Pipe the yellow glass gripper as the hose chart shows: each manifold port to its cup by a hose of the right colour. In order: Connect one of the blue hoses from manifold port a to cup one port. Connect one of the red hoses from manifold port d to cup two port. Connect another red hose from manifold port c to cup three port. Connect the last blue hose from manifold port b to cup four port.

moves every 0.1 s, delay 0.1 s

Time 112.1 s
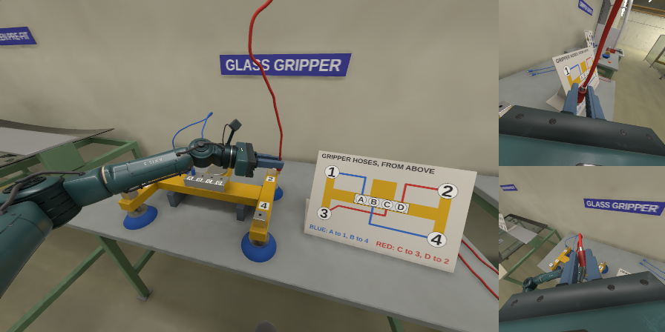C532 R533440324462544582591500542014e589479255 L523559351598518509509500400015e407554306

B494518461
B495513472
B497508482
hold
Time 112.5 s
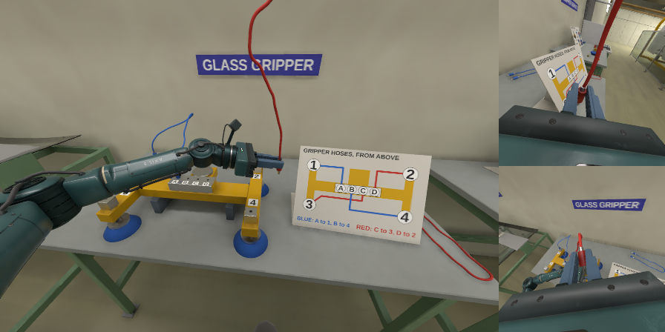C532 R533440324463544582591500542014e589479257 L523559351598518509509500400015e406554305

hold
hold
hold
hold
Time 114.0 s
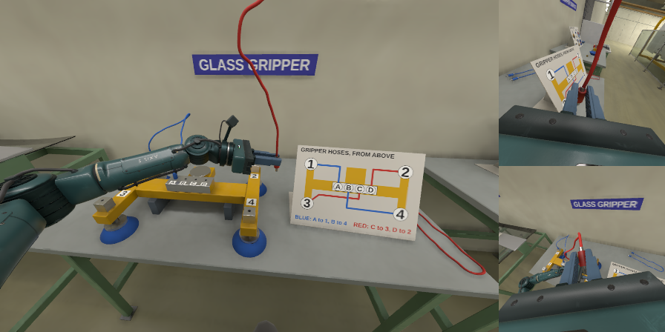C532 R535446326460542581590500544014e598485259 L519555351598519512512500401015e401548303

R513543516502494501500 L473469499499494503500
R513544516501494501500 L472468498500494503500
R513544516501494501500 L471468498500494503500
R513543515502494501500 L471468498499494503500
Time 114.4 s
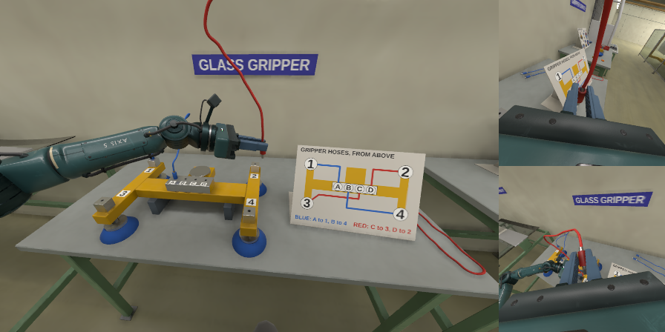C532 R540464333453540579586500551014e611498261 L508542350595523520521501402015e393537296

R513543515502494501500e525532497 L472468499499494503500
R512544515502494501500e522531495 L472468499499494503500
R511544515502494502500e519531496 L471468499499494503500
R508544514501494502500e516530497 L471468499499494503500
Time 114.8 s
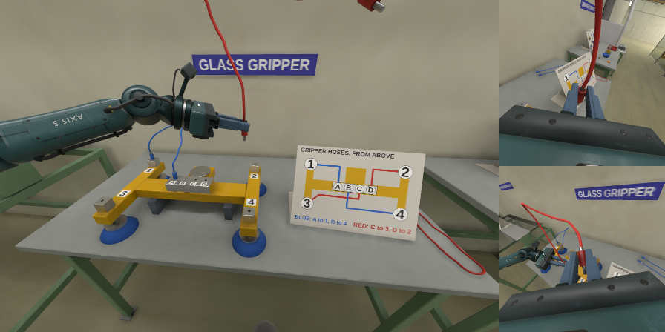C532 R545483339446536576581500558014e621512260 L496529350592527528529500404015e386528288

R502543512501494501500e513525496 L472468499499494503500
R496543509502495501500 L473468498499494503500
R490544506502495501500 L474467498499494502500
R485544504502494501500 L478466498499494502500e497482487
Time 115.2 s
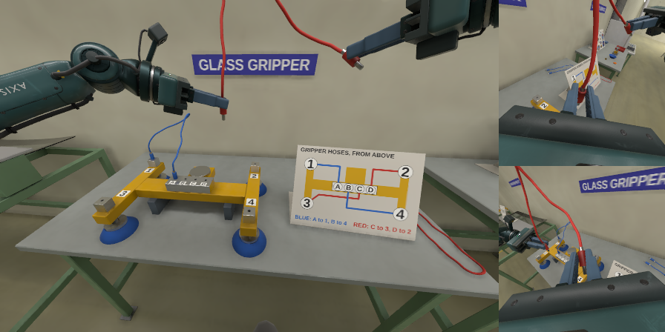C532 R545501344439533572576500564014e625522259 L484515349588532535537500407015e383523281

R481544503502494502500 L483465498499493503500e500480489
R478543502501494502500 L490464496499493503500e504479493
R478543501501494502500 L496462495499493503500
R477544501501494502500 L501461495499493502500
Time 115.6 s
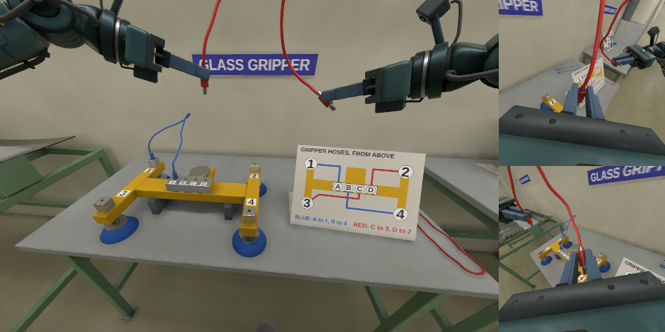C532 R537519345432530567570500571014e626529260 L478501348583535543546500411015e384514278

R478544501502495502500 L505460494498493502500
R477543501502495502500 L507460494498493502500
R477542502501495502500 L507459494499493502500
R476542503501495501500e493511516 L508459494499493502500e521469495
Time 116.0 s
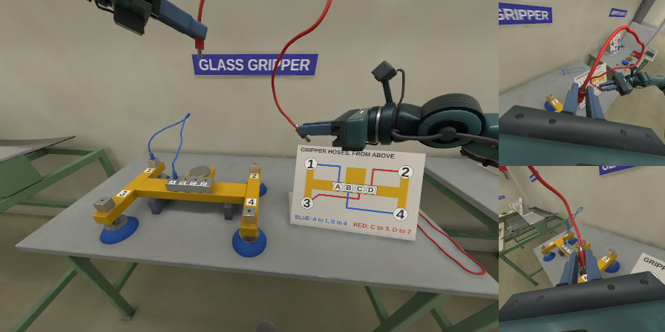C532 R528537345427527562565500576014e625535264 L480484345577539550554500416015e390503278

R473539505501496501500 L508459494499492502500
R470535506501497501500 L508460494499492502500
R467531509500498501500 L508460494499493502500
R465527512 L508461494498493502500
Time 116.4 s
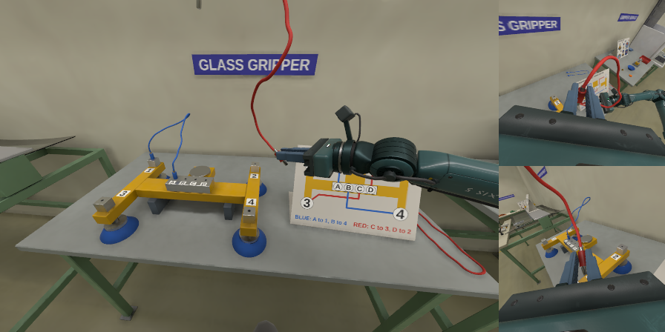C532 R516553347423525558560500580014e620542274 L483467343570543557563500422015e401491276

R464524513 L507463494498493502500
R466521512 L507467494499494502500
R473516510 L505473496499495501500
R480511508 L504480497
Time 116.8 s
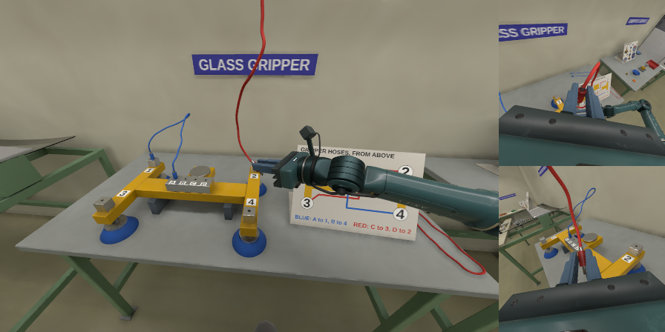C532 R501563352422525558559500580014e609554285 L486453340563547562570500428015e413482273

R490506504 L502489498500498500500
R496503501 L501496499
hold
R500500500500500500500
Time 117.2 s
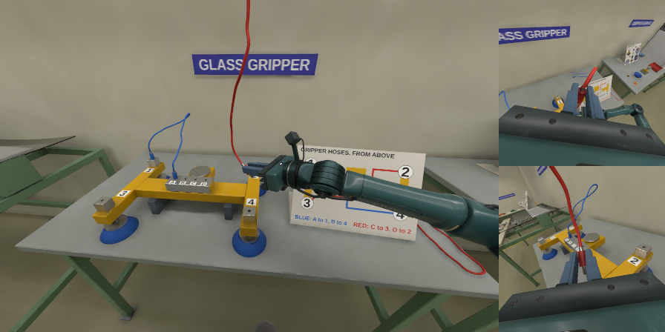C532 R497565353422525558560500580014e607556287 L487449340562547563572500430015e416480273

hold
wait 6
R500500500500500500537
hold
hold
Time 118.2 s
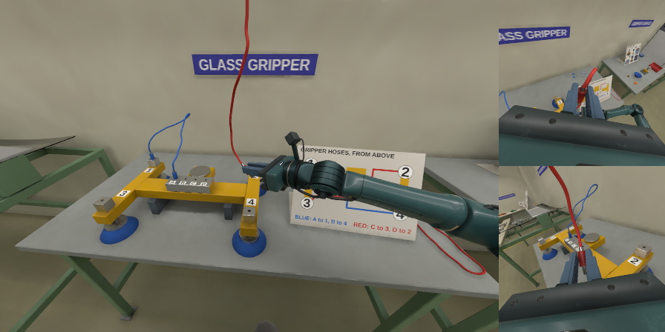C532 R497565353422525558560500580018e607556287 L487449340562547563571500430015e416480273

hold
hold
hold
hold
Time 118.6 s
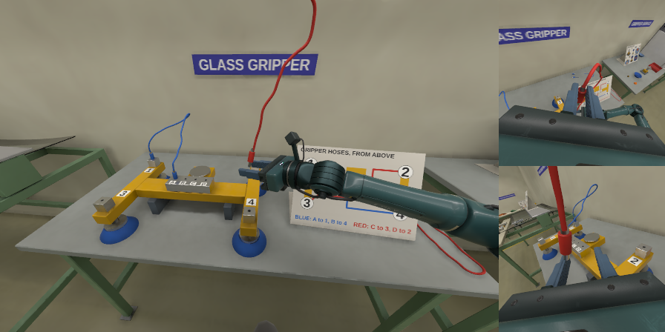C532 R497565353422525558560500580051e607556287 L487449340562547563571500430015e416480273

hold
R505499496
R514496490
R516495488e516492487
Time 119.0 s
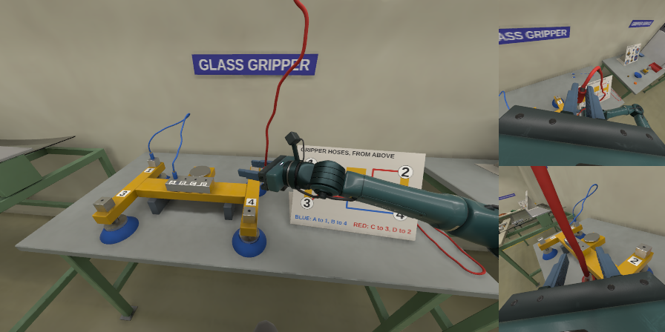C532 R499565352422525558560500580051e609556285 L487449340562547563571500430015e416480273

R510496493
R502499498
hold
hold
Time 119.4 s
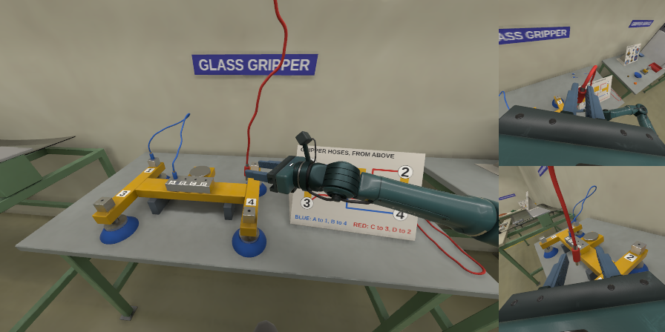C532 R502564349422525558560500580051e611554283 L487449340562547563571500430015e416480273

hold
hold
hold
hold
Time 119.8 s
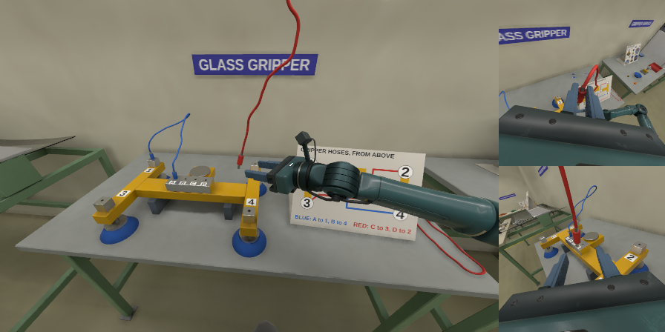C532 R502564349422525558560500580051e611554283 L487449340562547563571500430015e416480273

hold
hold
hold
hold
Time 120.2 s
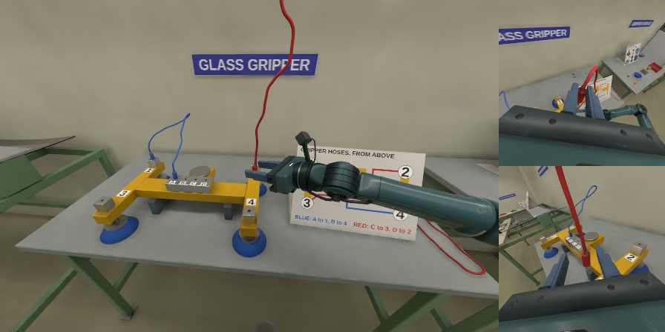C532 R502564349422525558560500580051e611554283 L487449340562547563571500430015e416480273

hold
hold
hold
hold
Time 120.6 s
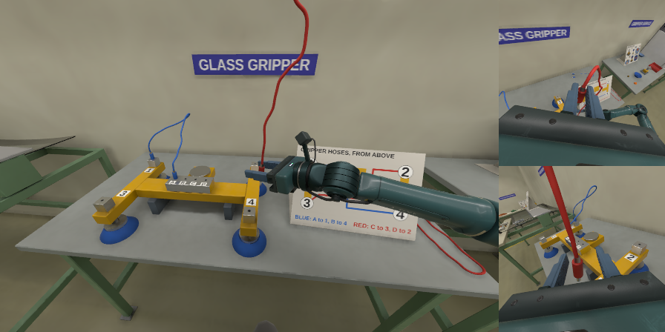C532 R502564349422525558560500580051e611554283 L487449340562547563571500430015e416480273

hold
hold
hold
hold
